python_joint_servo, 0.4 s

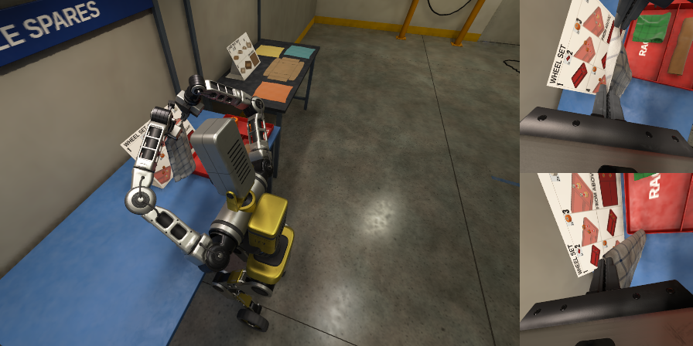R joints 144 50 -98 91 -75 99 127, 447 -261 365, 52 2 -85, -85 -8 -52, 2. L joints 126 0 -73 67 -80 85 -14, 436 -134 364, 43 -42 -80, -90 -9 -43, 3. Torso joints 312. Base. Camera -219 475 1005, 25 -63 -74, -93 -37 0
right.servo_j([2.511, 0.874, -1.702, 1.589, -1.301, 1.725, 2.214])
right.gripper.move(0.002)
left.servo_j([2.198, -0.006, -1.277, 1.175, -1.404, 1.482, -0.246])
left.gripper.move(0.003)
torso.move(0.312)
base.move(0.000, 0.000, 0.000)

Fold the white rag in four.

right.servo_j([2.465, 0.717, -1.690, 1.541, -1.261, 1.638, 2.278])
right.gripper.move(0.000)
left.servo_j([2.203, 0.154, -1.295, 1.300, -1.395, 1.571, -0.235])
left.gripper.move(0.005)
torso.move(0.313)
